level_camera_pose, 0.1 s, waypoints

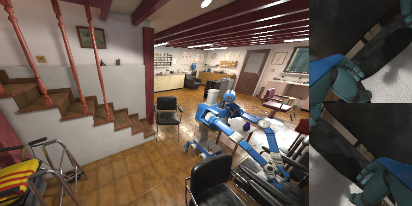R 1083 1091 558, -3 100 6, 47 7 -88, 37, tips 15 21 125, 21 73 125, 4 72 125. L 1262 1091 654, -3 100 6, -47 -7 88, 37, tips 15 -21 124, 21 -73 125, 4 -73 125. Base. Camera 1580, 0 39 92, 100 -1 0
R771773390497600506547507412037t500500500i500500500m500500500 L815773414497600506453493588037t500500500i500500500m500500500 B500500500

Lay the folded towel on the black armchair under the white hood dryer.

R772770387499600502547502412036i501501500 L817770411500600502453498588037
